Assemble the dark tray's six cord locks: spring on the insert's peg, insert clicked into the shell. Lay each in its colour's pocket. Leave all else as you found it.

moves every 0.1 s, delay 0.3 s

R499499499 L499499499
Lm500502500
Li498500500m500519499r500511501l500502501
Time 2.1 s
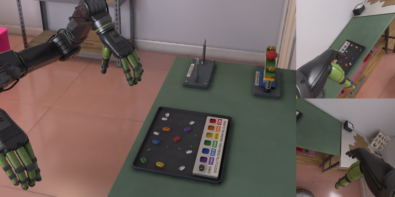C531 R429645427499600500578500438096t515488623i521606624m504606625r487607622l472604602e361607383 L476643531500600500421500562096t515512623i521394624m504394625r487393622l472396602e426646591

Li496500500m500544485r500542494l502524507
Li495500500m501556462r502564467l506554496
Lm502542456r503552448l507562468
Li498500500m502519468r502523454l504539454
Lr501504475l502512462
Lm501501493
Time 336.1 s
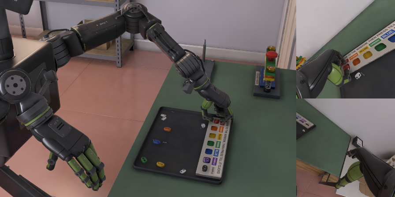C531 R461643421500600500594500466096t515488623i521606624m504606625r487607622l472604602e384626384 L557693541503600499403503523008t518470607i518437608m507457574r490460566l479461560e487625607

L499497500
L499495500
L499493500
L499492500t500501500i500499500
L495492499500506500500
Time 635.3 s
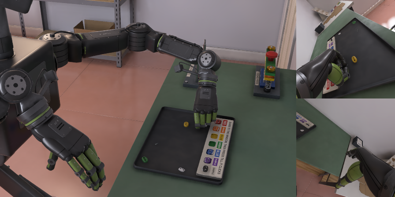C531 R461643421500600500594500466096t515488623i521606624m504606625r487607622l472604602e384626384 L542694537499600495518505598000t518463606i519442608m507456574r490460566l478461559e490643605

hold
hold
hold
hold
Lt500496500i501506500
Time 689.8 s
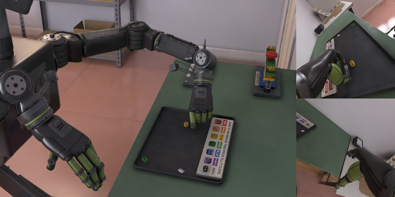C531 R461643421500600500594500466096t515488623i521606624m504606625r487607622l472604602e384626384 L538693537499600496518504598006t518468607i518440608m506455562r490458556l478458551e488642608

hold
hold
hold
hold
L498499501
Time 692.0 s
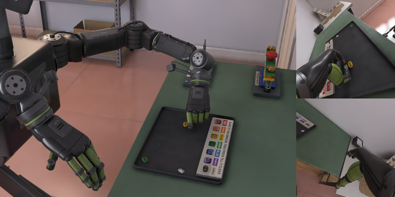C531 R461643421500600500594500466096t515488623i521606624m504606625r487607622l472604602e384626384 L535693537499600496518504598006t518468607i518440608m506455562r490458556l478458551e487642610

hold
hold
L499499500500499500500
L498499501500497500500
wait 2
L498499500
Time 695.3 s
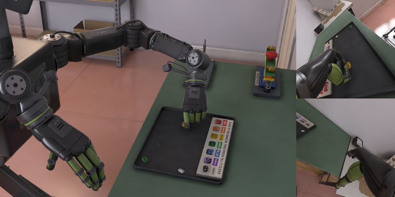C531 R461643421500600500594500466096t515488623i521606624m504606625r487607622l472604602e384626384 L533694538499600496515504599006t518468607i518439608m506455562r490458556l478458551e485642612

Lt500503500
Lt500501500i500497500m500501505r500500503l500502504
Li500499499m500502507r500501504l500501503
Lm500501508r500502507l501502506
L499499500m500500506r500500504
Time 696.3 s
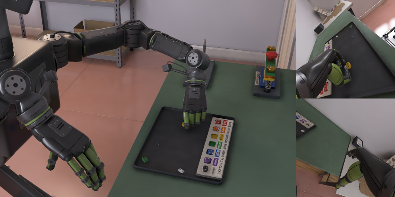C531 R461643421500600500594500466096t515488623i521606624m504606625r487607622l472604602e384626384 L533694538499600496515504599009t518471607i518436608m506457574r490459564l478460558e485642612

Lr500501501
Ll501500501
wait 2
L499498500
L499496500
L500492500
L500490500500499500500t499504500i499496500e500492501
L499492501500493500500e496493505
L498496502500486500500
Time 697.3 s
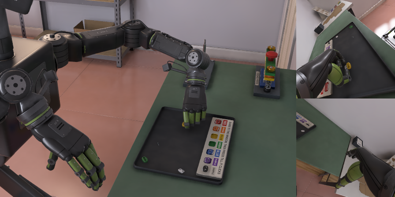C531 R461643421500600500594500466096t515488623i521606624m504606625r487607622l472604602e384626384 L533692538499600496515504599009t518471607i518436608m506457574r490460566l479461559e485642612

L497497502500476500500
L497497503500469500500
L497496503500466499500
L496497503499465500500
L496498502499465500500
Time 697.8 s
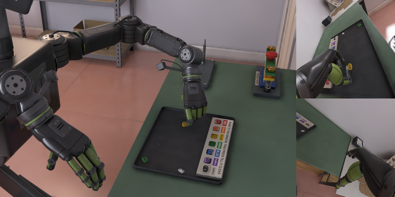C531 R461643421500600500594500466096t515488623i521606624m504606625r487607622l472604602e384626384 L532690539500600497482503598015t517475607i517432608m506457574r490460566l479461559e480639619

L497499502500465501500e494492505
L497499502500465501500
L498500502500465500500
L498501503500464500500
L498501502500465500500
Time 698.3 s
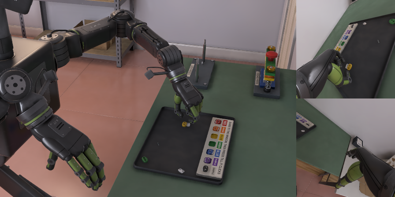C531 R461643421500600500594500466096t515488623i521606624m504606625r487607622l472604602e384626384 L531690540501600497426503568015t517475607i517432608m506457574r490460566l479461559e475636623

L499500502500472500500
L499500501500480500500
L499500501500490500500
L500500500500497500500
hold
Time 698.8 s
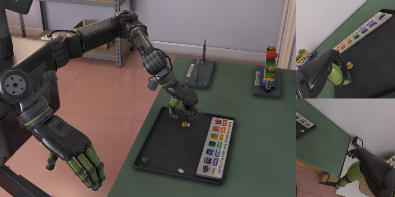C531 R461643421500600500594500466096t515488623i521606624m504606625r487607622l472604602e384626384 L530690541502600498402503519015t517475607i517432608m506457574r490460566l479461559e479636619

hold
hold
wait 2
L501502495500501500500
L503505490
L503506492500501500500
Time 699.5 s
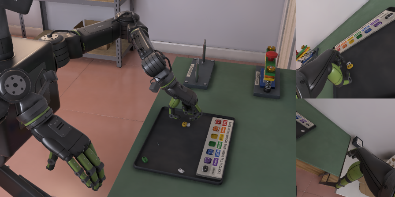C531 R461643421500600500594500466096t515488623i521606624m504606625r487607622l472604602e384626384 L530691541502600499401503516015t517475607i517432608m506457574r490460566l479461559e480636619

L501505497
L500504500
L499503501
hold
hold
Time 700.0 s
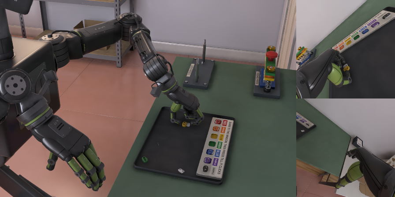C531 R461643421500600500594500466096t515488623i521606624m504606625r487607622l472604602e384626384 L531694538502600499402503518015t517475607i517432608m506457574r490460566l479461559e482637616

hold
Lt501495500i501505500
hold
Li501505500
Li500505500
Lt500502499i500501499
Lt500499498i501503498m500500499r500500498l500500499
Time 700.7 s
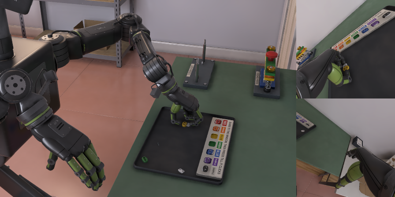C531 R461643421500600500594500466096t515488623i521606624m504606625r487607622l472604602e384626384 L531694538502600498402503518009t518471607i518436608m506457574r490460566l479461559e482637616

Lt500497498i501503498m500500497r500500497l500500497
Lt500496499i500505499l501500497
Lt500496499i500505499m500500497r500500497
Lt500496499m500500497r500500497l501499498
Li501505498m500500497l500500498
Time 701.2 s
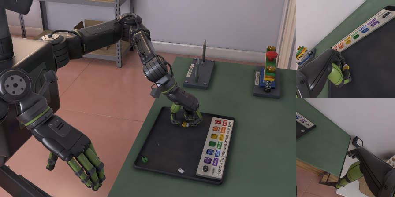C531 R461643421500600500594500466096t515488623i521606624m504606625r487607622l472604602e384626384 L531694538502600498402503518008t518470606i519438607m506457572r490460564l479461557e482637616

Lt501495498m500500497r500500497l500500498
Lm500500497r500499497l500500498
Lt500496498m500500497l500499498
Lm500500497r500499497l500499498
Lr500499498l500499498
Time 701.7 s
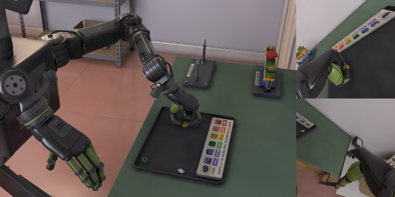C531 R461643421500600500594500466096t515488623i521606624m504606625r487607622l472604602e384626384 L531694538502600498402503518005t518468606i518440607m506457567r490460560l479460554e482637616

Lm500499498r500499498
Lt500496499i501505499r500499499l500499499
Lm500499499r500499499
Lr500499499
Lt500496498i500505498
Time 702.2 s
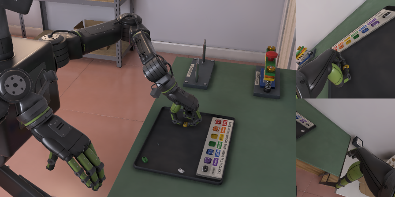C531 R461643421500600500594500466096t515488623i521606624m504606625r487607622l472604602e384626384 L531694538502600498402503518004t518467606i518441607m506456564r490458557l478459551e482637616

hold
hold
hold
Lt500494497i501507496
Lt501493496i502508495
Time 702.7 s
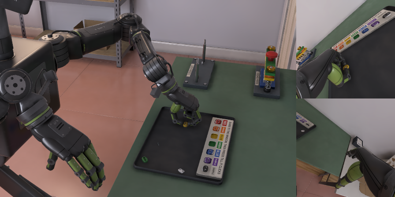C531 R461643421500600500594500466096t515488623i521606624m504606625r487607622l472604602e384626384 L531694538502600498402503518004t518467607i518441608m506455563r490457556l478458551e482637616

Lt501491496i502510495
hold
hold
L500498500t500492497i501508496
L500496500t500493497i501507496
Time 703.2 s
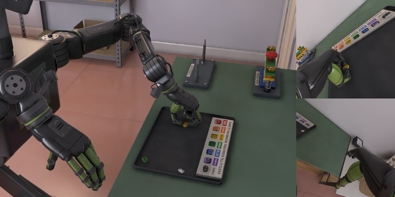C531 R461643421500600500594500466096t515488623i521606624m504606625r487607622l472604602e384626384 L531694538502600498402503518004t518467607i519441608m506455563r490457556l478458551e482637616

L500491500500500499500t500494497
L501486499i501506497e500493500
L504486494500501500500t500495497e504490494
L506491490500502500500i501505497e506495493
L504497494e504500495
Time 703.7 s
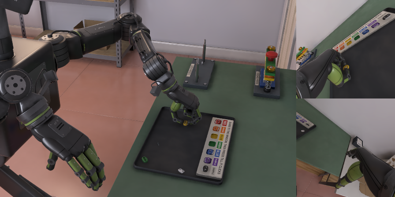C531 R461643421500600500594500466096t515488623i521606624m504606625r487607622l472604602e384626384 L532691538503600498402503518004t518467607i518442608m506455563r490457556l478458551e482636616

Lr499500500
L500499501i501505498
Lm500500501r500500501
L499499500l501500501
Lt500496498
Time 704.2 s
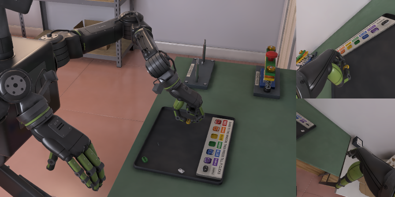C531 R461643421500600500594500466096t515488623i521606624m504606625r487607622l472604602e384626384 L533689535503600498402503520004t518467607i518442608m506455563r490457556l478458551e484635614

L502500497500501500500
L513498483500503500500
L521498471500505500500
L519501471500506500500
L513504481500504500500
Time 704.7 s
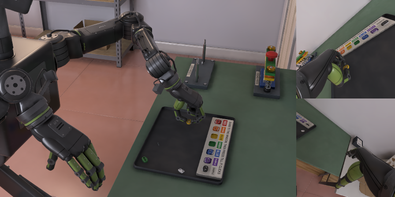C531 R461643421500600500594500466096t515488623i521606624m504606625r487607622l472604602e384626384 L535689533503600498402503521004t518467607i518442608m506455564r490457557l479458552e486635611

L506503492
hold
L499499501500500499500
hold
hold
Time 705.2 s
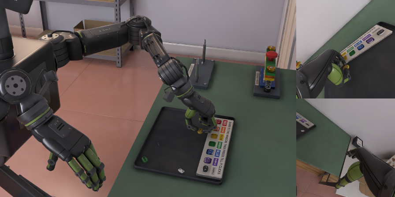C531 R461643421500600500594500466096t515488623i521606624m504606625r487607622l472604602e384626384 L542690524502600498404502527004t518467607i518442608m506455564r490457557l479458552e491635603

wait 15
Lt501496498
hold
hold
hold
hold
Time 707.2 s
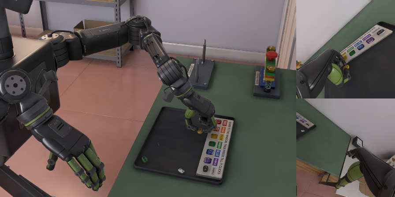C531 R461643421500600500594500466096t515488623i521606624m504606625r487607622l472604602e384626384 L542690524503600498404503527004t518467607i518442608m506455564r490457557l479458552e491635603

hold
hold
hold
Lt500496498
hold
Li501505497
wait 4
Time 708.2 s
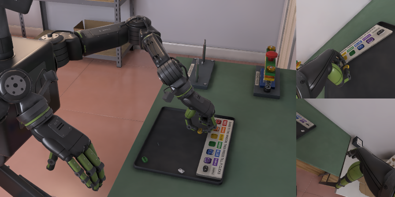C531 R461643421500600500594500466096t515488623i521606624m504606625r487607622l472604602e384626384 L542690524503600498404503527004t518468607i519442608m506455564r490457557l479458552e491635603

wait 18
L503499500
L507499499
L511499497500501500500
L515499495
L517499495e505498490
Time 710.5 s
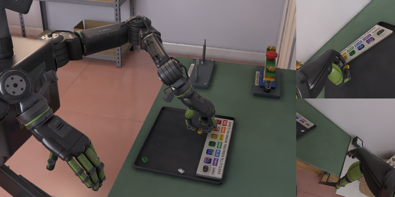C531 R461643421500600500594500466096t515488623i521606624m504606625r487607622l472604602e384626384 L543690523503600498404503527004t518468607i519442608m506455564r490457557l479458552e491635603

L517499496e505496489
L513499497e503498493
L508499498500501500500
L504500499t500495497
L501502500
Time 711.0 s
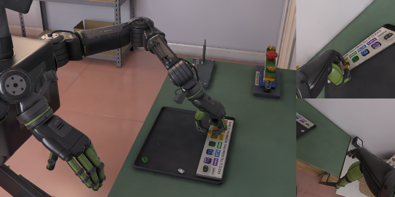C531 R461643420500600500594500466096t515488623i521606624m504606625r487607622l472604602e384626384 L551690521502600499404502528004t518468607i519442608m506455564r490457557l479458552e493635597

L500503501i501504498
L499503501
L499502501
L499501501
hold
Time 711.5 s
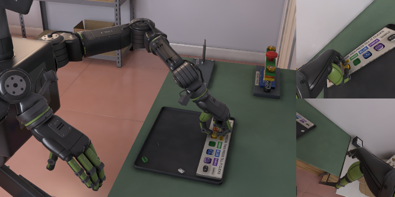C531 R461643421500600500594500466096t515488623i521606624m504606625r487607622l472604602e384626384 L553692520502600498404502529004t518467607i519442608m506455564r490457557l479458552e494635597

hold
hold
Li500505498
hold
Lt500497498i500503498
Lt500499500i501501500
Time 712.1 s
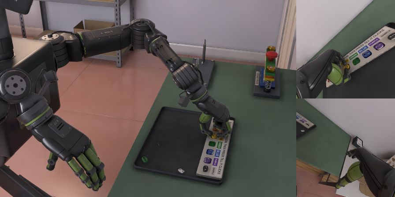C531 R461643421500600500594500466096t515488623i521606624m504606625r487607622l472604602e384626384 L553692520502600498404502529004t518467607i519442608m506455564r490457557l479458552e494636597

Lt500502500i501499500
Lt500503501i500497500
Lt500503500
Lt500500499i500497500m500501503r500501502l500501501
Li500498499m500501506r500500504l500500503
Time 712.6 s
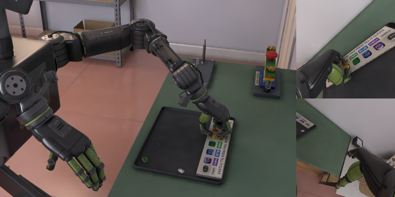C531 R461643421500600500594500466096t515488623i521606624m504606625r487607622l472604602e384626384 L553692520502600498404502529005t518468607i519441609m506455564r490457557l479458552e494636597

Li499499499m500501507r500501504l500502505
Lm500500506r500500502l500501503
Lm500500504r500502504
Lr500501505l500500502
Lt499500500m500500502
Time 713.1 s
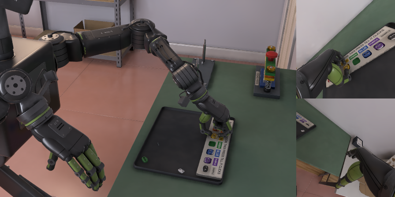C531 R461643421500600500594500466096t515488623i521606624m504606625r487607622l472604602e384626384 L553692520502600498404502529007t518469606i518437608m506457570r490458561l478460556e494636597

L499498500
L499496500l500500501
L499493501
L497491498t500502500i500498500
L491490490500503499500
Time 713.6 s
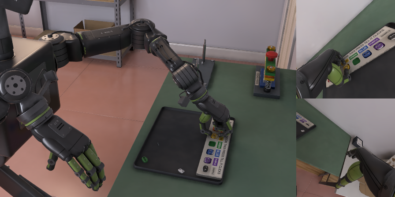C531 R461643421500600500594500466096t515488623i521606624m504606625r487607622l472604602e384626384 L553692520502600498404502529007t517469606i518437608m506457574r490459566l478460558e494636597

L484490479500507499500l501501501
L475489468500512500500
L468489459500514500500e506492483
L466493456500515500500
L465500456499515500500
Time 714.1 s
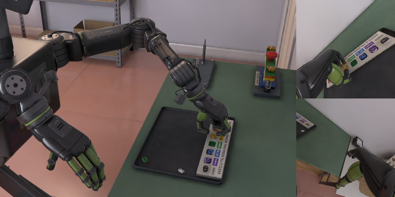C531 R461643421500600500594500466096t515488623i521606624m504606625r487607622l472604602e384626384 L548688514503600498407503536010t517471606i518435608m506457574r490459566l478461559e495634594

L466508457499515500500
L468511460500514500500e507505473
L474511468500511500500e505503477
L483508479500508500500
L491504491
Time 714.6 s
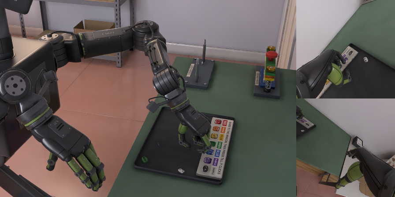C531 R461643420500600500594500466096t515488623i521606624m504606625r487607622l472604602e384626384 L530688491502600497420503560010t517471606i518435608m506457574r490459566l479461559e499634581

hold
hold
hold
hold
hold
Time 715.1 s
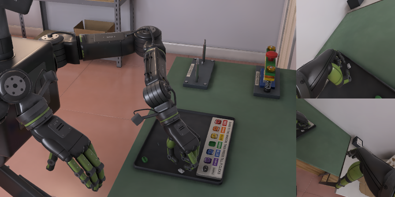C531 R461643420500600500594500466096t515488623i521606624m504606625r487607622l472604602e384626384 L523691483502600498426503567010t517471606i518435608m506457574r490459566l479461559e499635577

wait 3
L500499502
hold
hold
L500500500499498500500t500501500i500499500
L500500499499495500500
L499500498500492500500
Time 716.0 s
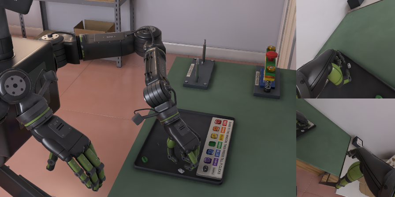C531 R461643420500600500594500466096t515488623i521606624m504606625r487607622l472604602e384626384 L524691483502600498426503567010t517471606i518435608m506457574r490459566l479461559e499635577

L499500497500490500500
L500500497500491500500
L500500498500494500500
L499501500500497500500
L500503501
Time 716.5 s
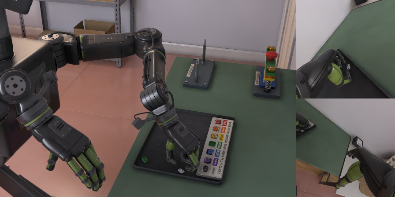C531 R461643420500600500594500466096t515488623i521606624m504606625r487607622l472604602e384626384 L524692481502600497417503556011t517472606i518434608m506457574r490459566l479461559e500636573

L500504501
L500503501
L499502501
L499502501
hold
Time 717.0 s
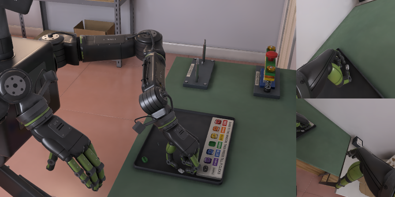C531 R461643420500600500594500466096t515488623i521606624m504606625r487607622l472604602e384626384 L524694481502600498416503554011t517472606i518434608m506457574r490459566l479461559e500637572

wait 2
Lt500495500i500505500
hold
Li500505500
Li500505500
Lt500499500i500505500
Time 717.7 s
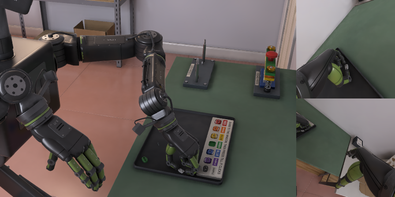C531 R461643420500600500594500466096t515488623i521606624m504606625r487607622l472604602e384626384 L524695481502600498416503554007t517469606i518437608m506457574r490459566l479461559e500637572

Lt500502499i500502499
Lt501498498i501503498m500500497r500500498l500500498
Lr500500497l501500497
Lt501495498i501504498m500500497
Lm500500497r500500497l501499497
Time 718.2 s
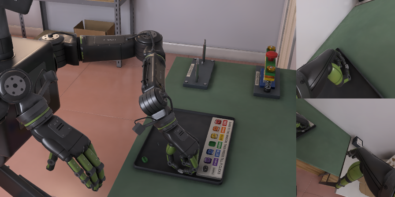C531 R461643420500600500594500466096t515488623i521606624m504606625r487607622l472604602e384626384 L524694481502600498416503554005t517469606i518441608m506457574r490459566l479461559e500637572

Lt500496498m500500497r500500497
Lm500500497l500500498
Lm500500497r500500497l500500498
hold
L499497501m500500497r500500497l500499498
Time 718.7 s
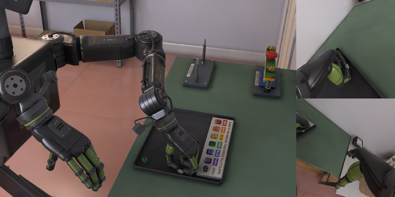C531 R461643420500600500594500466096t515488623i521606624m504606625r487607622l472604602e384626384 L524694481502600498416503554004t518468606i518440608m506457568r490460561l479460555e500637572

L500494501
L500490501
L501489505500496500500m500499498r499499499l500499499
L502491511500491500500e499491503
L506492519500483500500
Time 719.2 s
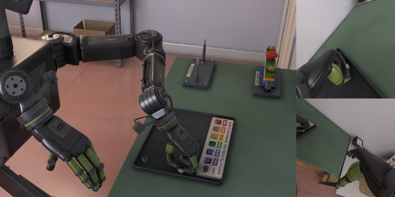C531 R461643420500600500594500466096t515488623i521606624m504606625r487607622l472604602e384626384 L524693481502600498416503554004t518468606i518440608m506456565r491460558l479459552e500636572

L509491528500475500500m500499499r500499499l500499499
L511490533500469500500
L511492535500468500500
L511492535500468500500r500498499e499493503
L511493535500467500500
